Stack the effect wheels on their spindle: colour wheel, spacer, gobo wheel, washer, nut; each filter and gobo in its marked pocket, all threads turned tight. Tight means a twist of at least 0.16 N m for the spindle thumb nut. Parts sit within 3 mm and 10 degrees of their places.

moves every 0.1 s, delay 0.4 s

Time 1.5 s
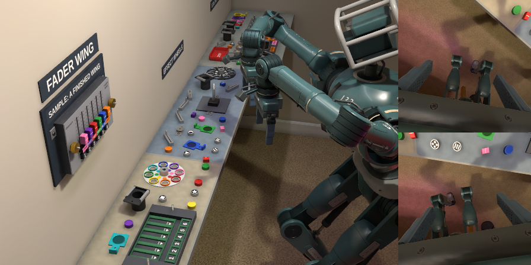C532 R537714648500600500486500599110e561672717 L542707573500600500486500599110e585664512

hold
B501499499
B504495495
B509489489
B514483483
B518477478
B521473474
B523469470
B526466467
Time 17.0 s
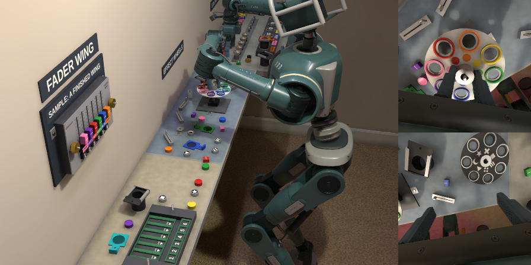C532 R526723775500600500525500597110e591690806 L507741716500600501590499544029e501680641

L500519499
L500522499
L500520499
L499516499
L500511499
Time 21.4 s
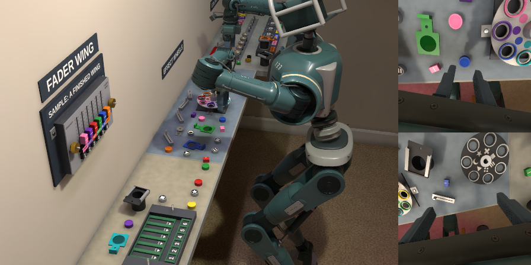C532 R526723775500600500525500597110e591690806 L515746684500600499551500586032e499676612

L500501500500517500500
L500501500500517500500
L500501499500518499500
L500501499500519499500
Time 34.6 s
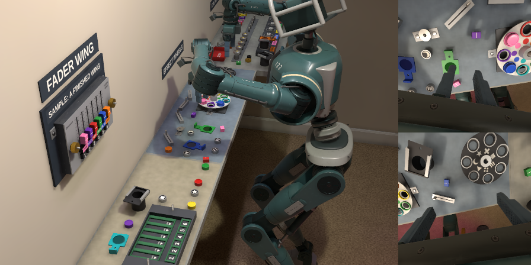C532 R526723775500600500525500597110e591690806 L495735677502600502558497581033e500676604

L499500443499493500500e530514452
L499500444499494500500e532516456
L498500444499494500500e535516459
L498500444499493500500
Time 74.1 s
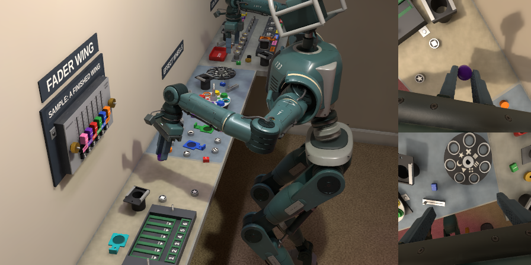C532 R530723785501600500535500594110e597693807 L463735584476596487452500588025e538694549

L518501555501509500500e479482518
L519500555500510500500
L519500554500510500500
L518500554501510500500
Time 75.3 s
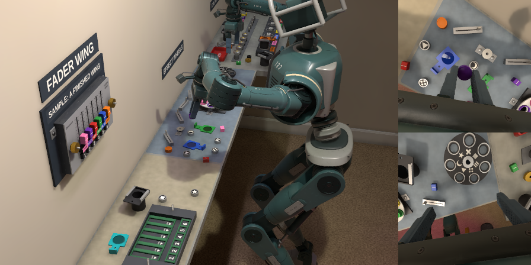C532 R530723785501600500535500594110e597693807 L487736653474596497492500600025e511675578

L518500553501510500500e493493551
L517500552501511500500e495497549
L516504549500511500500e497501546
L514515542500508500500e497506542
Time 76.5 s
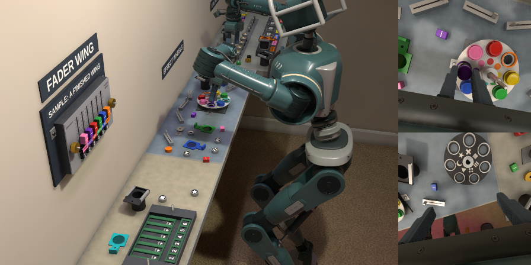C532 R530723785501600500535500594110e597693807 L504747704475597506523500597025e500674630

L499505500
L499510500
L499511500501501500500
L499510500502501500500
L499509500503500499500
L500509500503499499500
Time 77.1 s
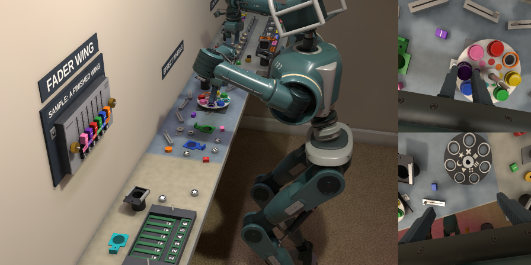C532 R530723785500600500535500594110e597693807 L504749704475597506523500597025e500675630

hold
hold
hold
L500503500
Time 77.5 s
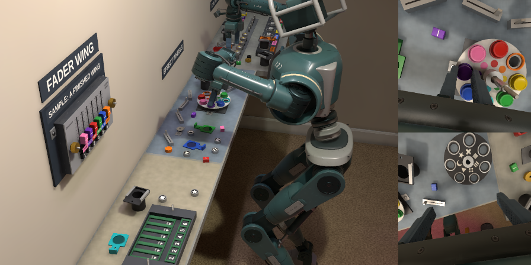C532 R530723784500600500535500594110e597693807 L504752704475596509523497597025e499677629

L500500500499500499510
L500500500499500500508
L499499500500500500500
hold
L500498500
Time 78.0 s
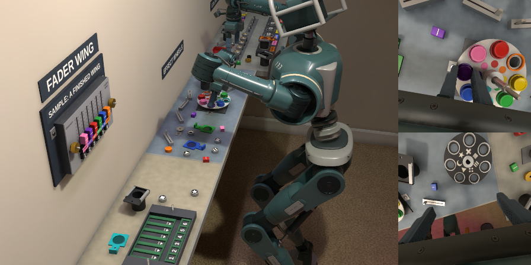C532 R530723784500600500535500594110e597693807 L504752704475596510523495597025e499677629

L500492500
L500483500
L500471500
L500462500
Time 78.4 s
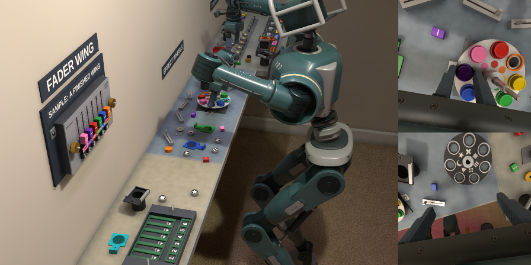C532 R530723785500600500535500594110e597693807 L504752704475596510523496597033e499677629

L500457500
L500458500
L500468500e508484497
L500479500
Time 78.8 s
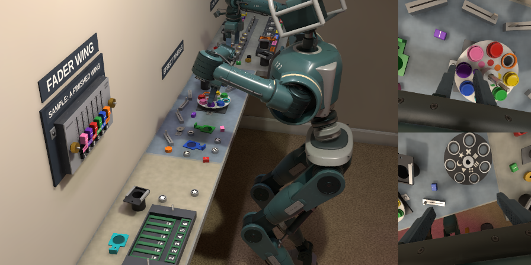C532 R530723785500600500535500594110e597693807 L504743704475596510523495597033e500673626

L501490500
hold
L500500500
hold
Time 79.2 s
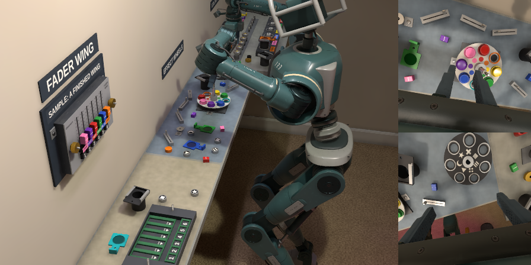C532 R530723784500600500535500594110e597693807 L504729704476596510523495597033e503667625

hold
B500498500
B500494500
B501490500
B502486500
B503481500
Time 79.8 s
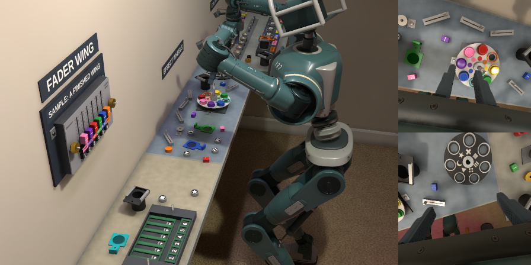C532 R530723785500600500535500594110e597693807 L504726704476596510523495597033e504666625

B503477500
B503474499
B503471499
B503468500
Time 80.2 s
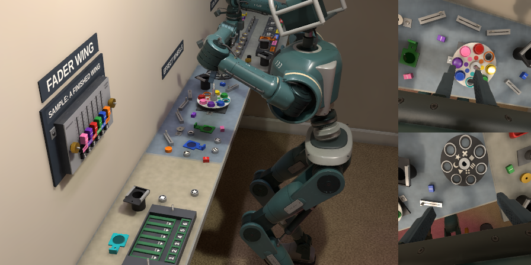C532 R530723789500600500535500594110e597693813 L504726708476596510523495597033e504666630

B504465500
B504464500
B505462499
B505461499
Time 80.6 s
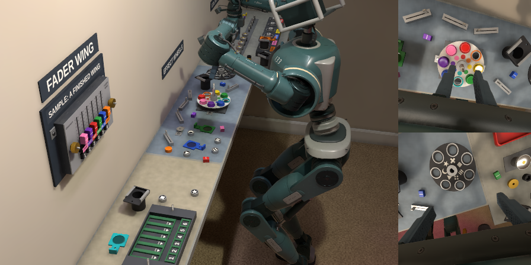C532 R532723800500600500535500594110e599693825 L506726719476596510523495597033e506666642

B505460499
B504460500
B504460500
B505461500
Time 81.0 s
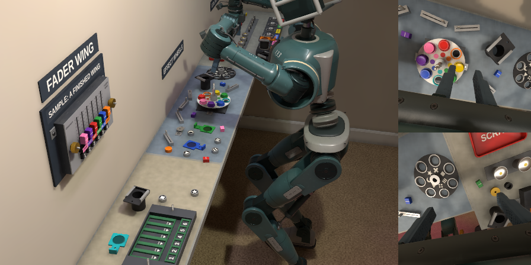C532 R534723816500600500535500594110e601693840 L507726735476596510523495597033e507666658

B505462499
B504464499
B504467499
B504469500
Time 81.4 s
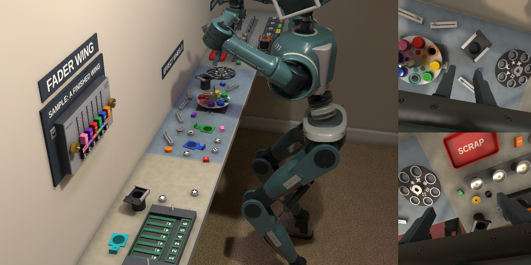C532 R536723831500600500535500594110e602693853 L509726750476596510523495597033e509666671

B503472500
B503475500
B502479500
B502483500
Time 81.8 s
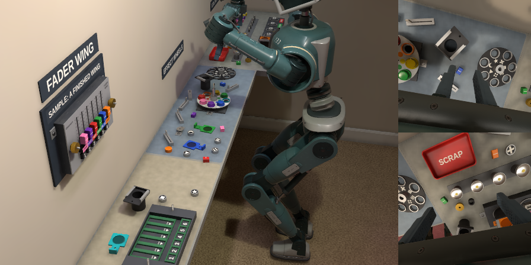C532 R538723846500600500536500593110e604693868 L511726765476596510523496597033e510666686

B501487500
B501491499
B501495500
hold
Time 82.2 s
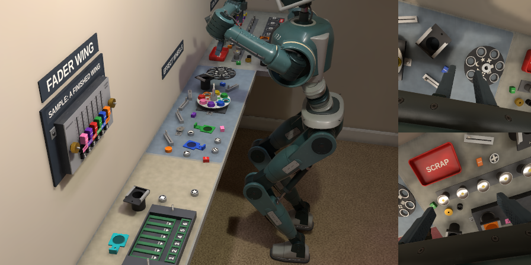C532 R539723857500600500536500593110e606693879 L512726776476596510523496597033e512666697

hold
hold
hold
hold
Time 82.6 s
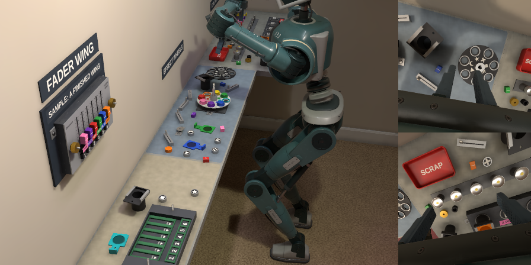C532 R539723861500600499536500593110e606693883 L513726780476596510523496597033e512666701

hold
L497500491500499500500
L494500480500497499500
L490500465500495498500
L487500454500493497500
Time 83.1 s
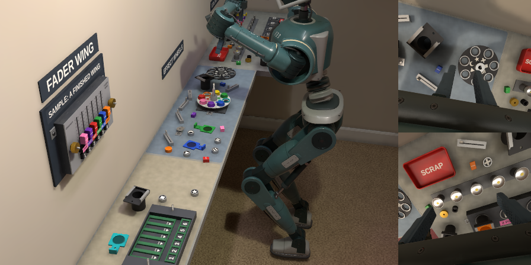C532 R539723861500600500536500593110e606693883 L513726780476596510523495597033e512666701

L484500448500492497500
L484500447500492497500e507507447
L484500446500492497500e511508447
L484500446500492497500e514510449
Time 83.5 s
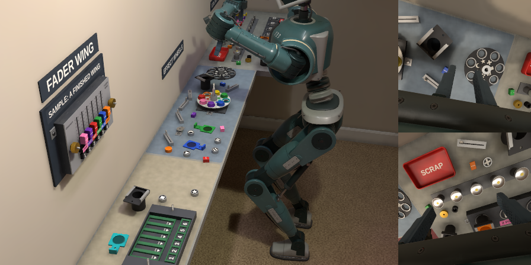C532 R539723861500600500536500593110e606693883 L510726772476597509519495598033e511667693

L483500445499492497500
L483500446499492497500
L483500446499492497500
L484500446500492497500
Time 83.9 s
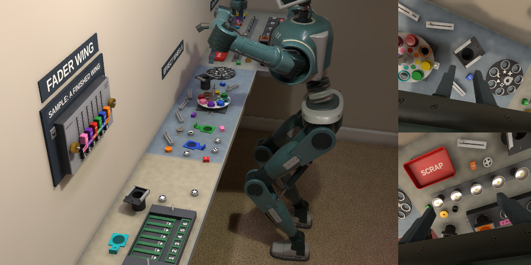C532 R539723861500600499536500593110e606693883 L504727750480598507508494599033e514670671

L484500446500492498500e525516464
L483500446500492498500e526514468
L483499447499492497500
L483499446499492497500
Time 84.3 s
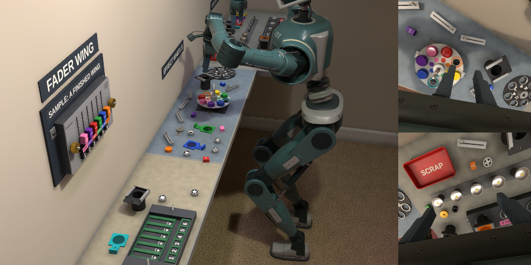C532 R539723861500600500536500593110e606693883 L496727727483598505496494600033e521677651

L483500446500491497500
L483500446500492498500
L483500446499492498500
L483500446499492497500
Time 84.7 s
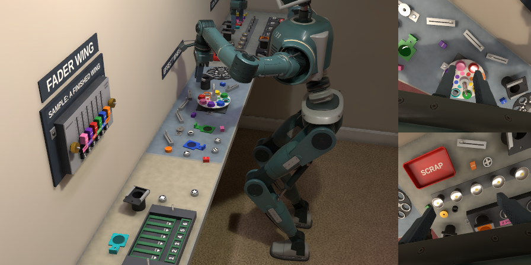C532 R539723861500600500536500593110e606693883 L489727702487599503483495598033e533685635

L483500446500492497500
L483500446500492498500e510502494
L483500446499492498500e507501496
L483499447499492498500e502500499
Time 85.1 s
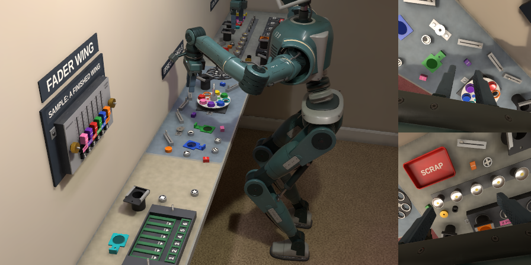C532 R539723861500600500536500593110e606693883 L482727682490599502473496596033e539690630

L483500446500492497500
L483501447500491497500
L483508450499492498500
L485517456499493498500
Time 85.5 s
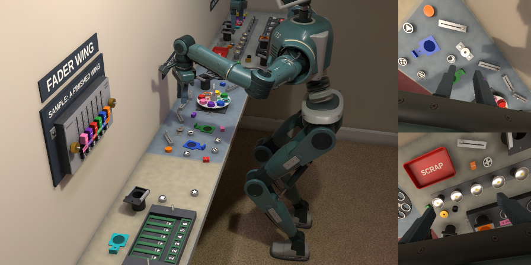C532 R539723861500600500536500593110e606693883 L475727659494600501462497592033e543692627

L489532470499495499500
L494542485
L498538496
L499526500
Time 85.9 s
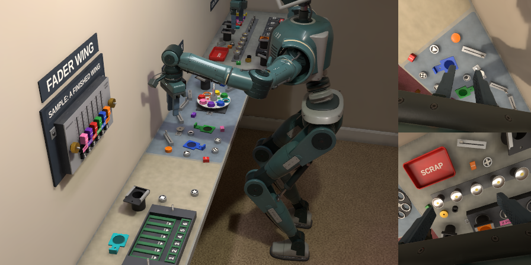C532 R539723861500600500536500593110e606693883 L469728637499600501451499587033e541692628

L499513501
hold
hold
hold
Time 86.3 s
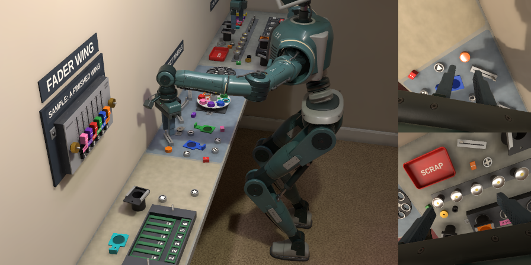C532 R539723861500600500536500593110e606693883 L466744629500600500447500585033e541696628

L500500500500497500500
L500501500500493500500
L499502499500488500500
L499503499500486500500
L499509499500486500500
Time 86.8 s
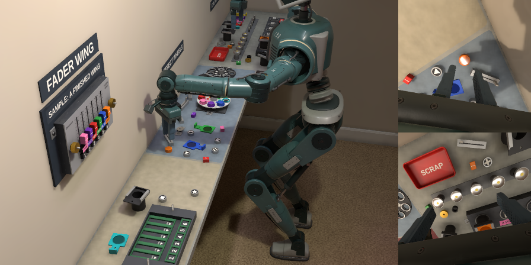C532 R539723861500600500536500593110e606693883 L466746629500600500447500585033e541696628

L499516499500488500500
L499523499501493500500
L500527500
L500523500
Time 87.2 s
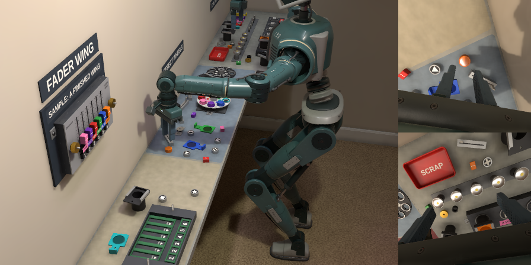C532 R539723861500600500536500593110e606693883 L466747629500600500433500575033e541697628

L500515500500500500500e498498501
L500507500e498496501
Le499499500
hold
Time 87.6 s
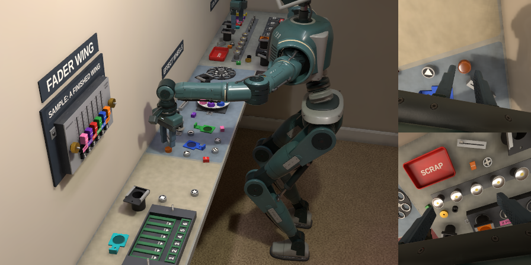C532 R539723861500600500536500593110e606693883 L465757628500600500427500569033e541699628

L500500500500500500482
hold
hold
hold
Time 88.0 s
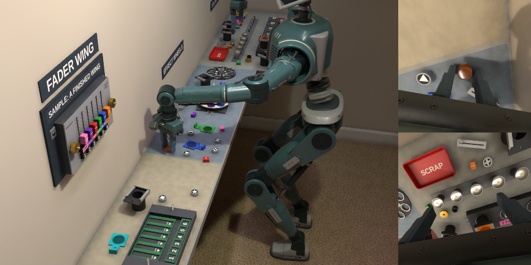C532 R539723861501600500536500593110e606693883 L465759628500600500427500568033e540698628

hold
hold
L500491500
L500479500
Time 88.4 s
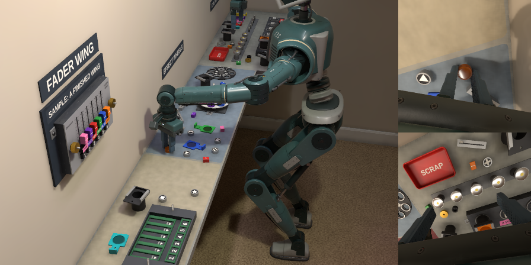C532 R539723861500600500536500593110e606693883 L465759628500600500427500568025e540698628

L500464500
L501454500
L502448505
L505450513499501500500
L509465527499506500500
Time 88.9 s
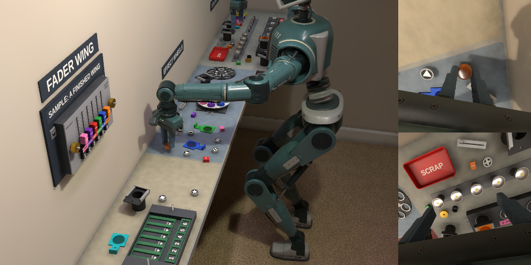C532 R539723861500600500536500593110e606693883 L465751628500600500427500568025e541697628

L514480539500510499500
L517492547500512499500
L518498551500512499500e505497498
L519501553500513500500
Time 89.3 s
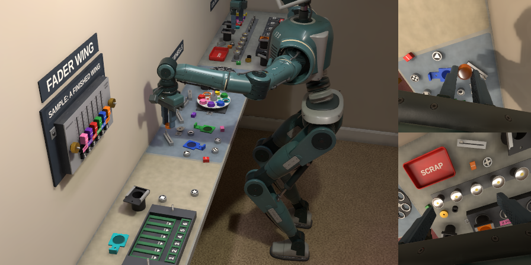C532 R539723861500600500536500593110e606693883 L467732634499600500429500571025e541693628

L519501553501512500500
L519501553501512499500
L518501554501512499500
L518501554501512499500
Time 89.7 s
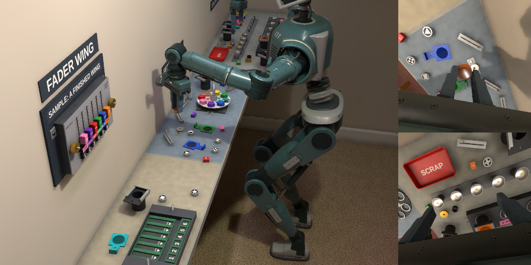C532 R539723861501600500536500593110e606693883 L474730652500600499441501581025e542693627

L518500553501512500500
L519500553500512500500e484486514
L519501553500512500500
L518500553500512500500
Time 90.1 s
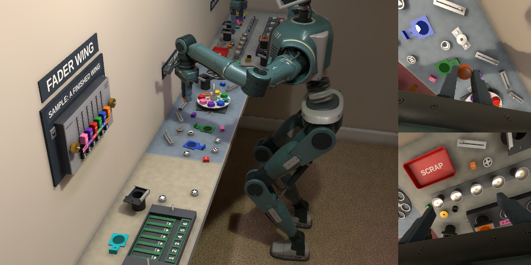C532 R539723861501600500536500593110e606693883 L482730677500600500458500591025e539691630

L518500553501512499500
L518500552501512499500
L518501552500512500500e477485530
L517506549500511500500e478486532
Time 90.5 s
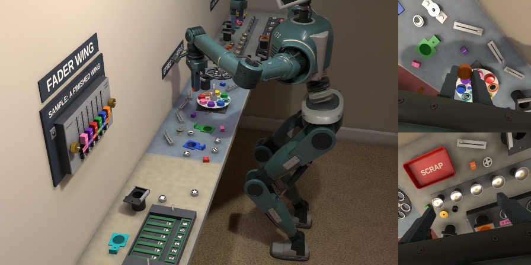C532 R539723861501600500536500593110e606693883 L489730696499600499472501596025e533686634

L515512544500510500500e479493530
L509528526501506499500e485505518
L503540510e491513506
L500537501501500500500
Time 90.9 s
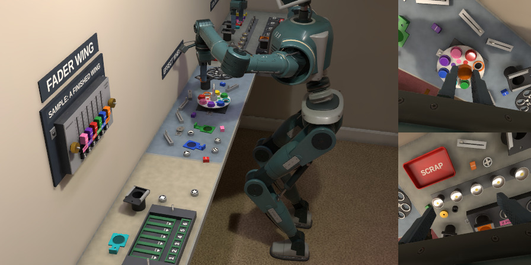C532 R539723861501600500536500593110e606693883 L497730718500600499490501599025e523681646

L499525500
L500512500
hold
L500500499
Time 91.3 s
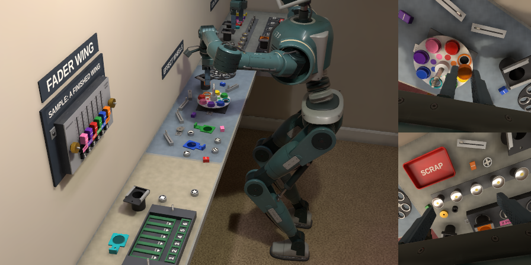C532 R539723861500600500536500593110e606693883 L500743727501600500497500600025e517681655

hold
hold
hold
L500505500
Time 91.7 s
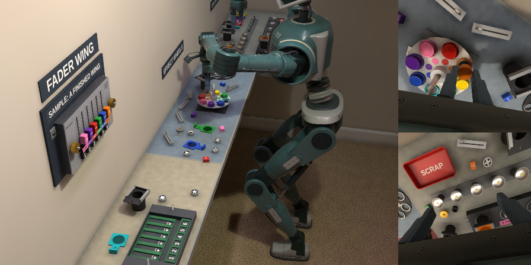C532 R539723861500600500536500593110e606693883 L500747727500600500497500600025e516684654

L500509499
L500511499
L500509499499500500500
L500508500498500499500
L500507500498500499500
L500508500498500498500
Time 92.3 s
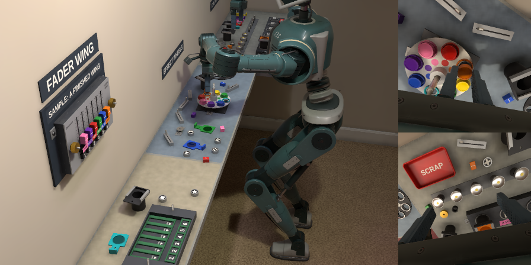C532 R539723861500600500536500593110e606693883 L500750727500600500497500600025e516686654

L500508500498500499500
hold
hold
R499500506500503500460 L500503500500500499500
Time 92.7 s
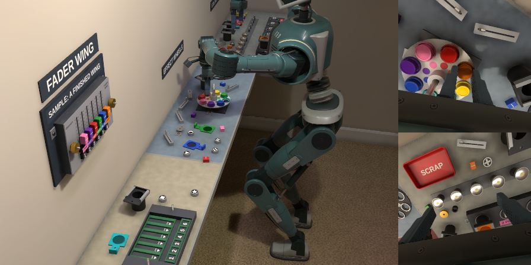C532 R539723861500600500536500593110e606693883 L500753727501600498497502600025e515686656

R500500513501506500460 L500500500500500499510
R501500523501511501460 L500499500500500499508
R501500530502515501460 L500498500500500500500
R501500535502517501460 L500491500
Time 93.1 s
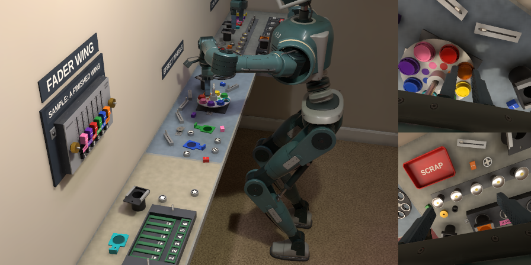C532 R539723861500600500536500593109e606693883 L500753727502600496497504600025e514686656

R501500537503518501460 L500482500
R502500537503518501463 L500469500e505484500
R502500537503518501500 L500458500
R502500538502518501500 L500450499
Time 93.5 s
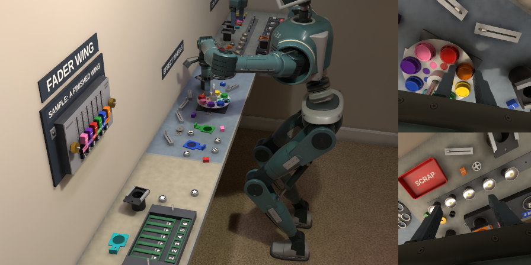C532 R540723869500600501549499587078e609695883 L500752727502600496497504600033e514686656

R502500538502518502500 L500451495500501500500
R502500537503518502500 L497464479500507500500
R502500537503518501500 L495478464501512501500
R501499536503518501500 L493490455502515501500e525510464
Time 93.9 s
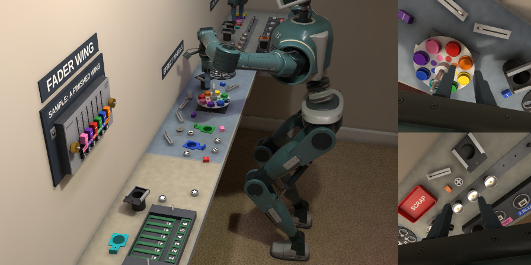C532 R541723886499600505572497569037e611696883 L500738727502600497497503600033e517679656

R501499537503518501500 L494494456502515501500
R503500537503518501500 L495497466502511500500
R502500537503518501500e493493499 L497498478501507500500
R502500538503518501500 L498500489500504500500
